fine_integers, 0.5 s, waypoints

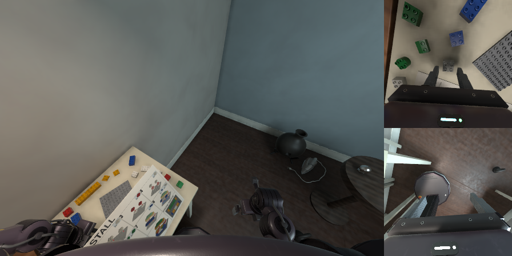R 242 -250 116, 0 0 -100, 0 -100 0, 110. L 162 431 52, 0 0 -100, 98 -21 0, 45. Base. Camera 130 1 806, 67 -1 -75, -2 -100 0
24203,-25000,11650,31400,-1,-34,11000,16195,43076,5189,24443,19664,-34,4475,0,0,0

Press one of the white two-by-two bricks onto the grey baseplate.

24216,-24998,11651,31409,0,-17,11000,16279,43036,1933,24444,19661,-34,4475,-3,21,-4
